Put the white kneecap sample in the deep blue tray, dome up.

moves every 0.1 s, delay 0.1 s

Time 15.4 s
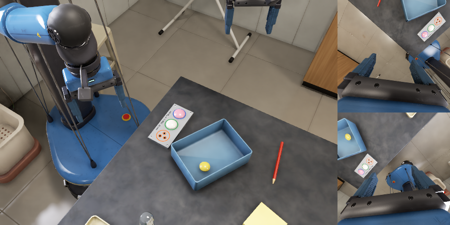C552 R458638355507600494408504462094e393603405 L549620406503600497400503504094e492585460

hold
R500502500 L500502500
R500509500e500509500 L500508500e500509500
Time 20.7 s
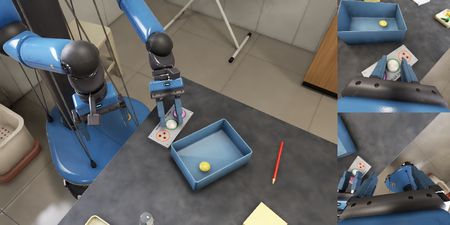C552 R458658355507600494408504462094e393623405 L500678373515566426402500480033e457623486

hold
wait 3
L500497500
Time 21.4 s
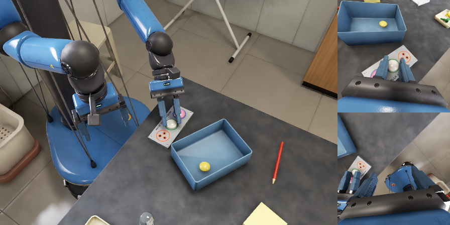C552 R458658355507600494408504462094e393623405 L500677373515566426402500480031e457623486

L500481500
L504471497500498500500
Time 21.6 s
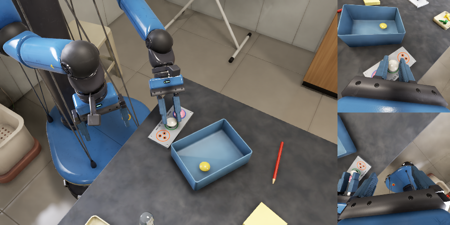C552 R458658355507600494408504462094e393623405 L500674373515566426402500480031e456623487

L510464492501496500500
L522469482503495501500
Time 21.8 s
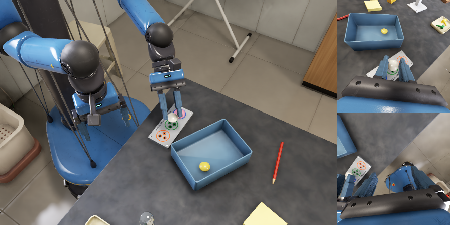C552 R458658355507600494408504462094e393623405 L501667372517566427402500478031e456623487

L533480473503495501500
L539491468503495501500
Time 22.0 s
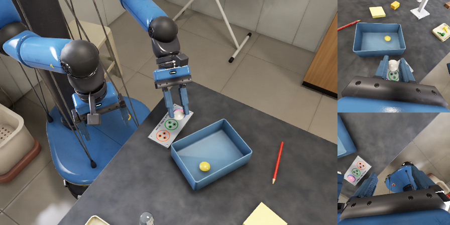C552 R458658355507600494408504462094e393623405 L507661367519568429403500474031e459622482

L541498467503494501500
L539502469503494501500
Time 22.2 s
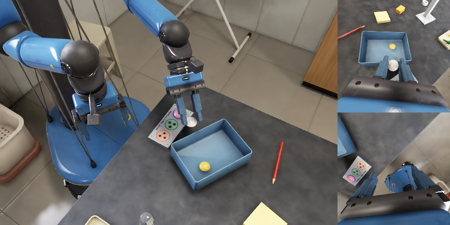C552 R458658355507600494408504462094e393623405 L516660359521570431404499470031e464620473

L534504473502495500500
L525505481501497500500
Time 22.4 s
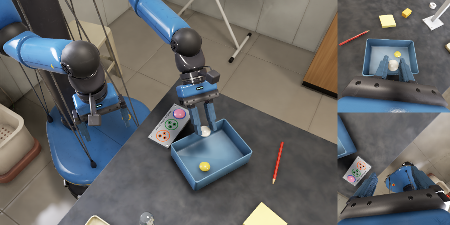C552 R458658355507600494408504462094e393623405 L524661352523571434406499466031e470615463

L516506489501498500500
L508505495
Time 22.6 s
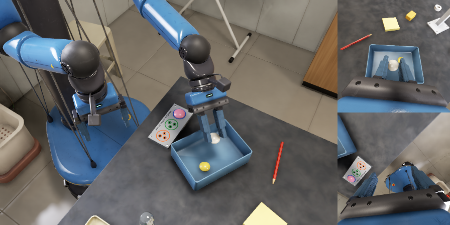C552 R458658355507600494408504462094e393623405 L529662349524572435406500465031e474611457

L503502498
hold
